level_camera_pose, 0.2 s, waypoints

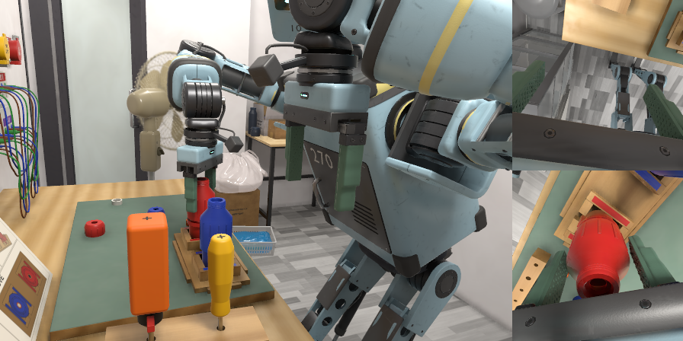R -104 262 733, 0 100 0, -35 0 -94, 67. L 80 127 433, 1 100 0, -37 0 93, 110. Base. Camera 383, 1 25 97, 100 -5 0
R474566433500600500465500406067 L520532358501600500463500593110 B500500500

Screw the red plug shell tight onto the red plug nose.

R474566433500600500549500413067
